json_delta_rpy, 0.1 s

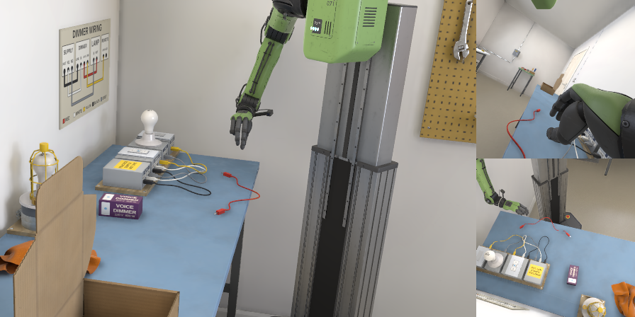R 70 -327 135, 43 38 -82, 72 40 57, 22, tips 15 28 124, 24 65 125, 6 65 125, -10 40 66. Base. Camera 1487 1078 701, -68 -67 -30, -72 69 9

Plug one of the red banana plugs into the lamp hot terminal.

{"arm": {"position": {"x": 3.2, "y": -16.6, "z": -17.0}, "rotation": {"roll": -5.2, "pitch": 4.9, "yaw": -1.2}}}
